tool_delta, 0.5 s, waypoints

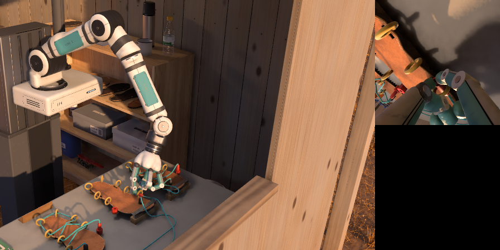R -118 935 1393, -29 86 -42, 82 0 -57, 37, tips 0 25 106, 8 -2 147, 16 22 108, -16 22 108, -10 -3 149. Base. Camera 975, 3 43 90, 100 -7 0

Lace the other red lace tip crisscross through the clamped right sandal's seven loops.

R494494497512520475499t500500501i495500497m500499500r500500500l508501496 B500500500
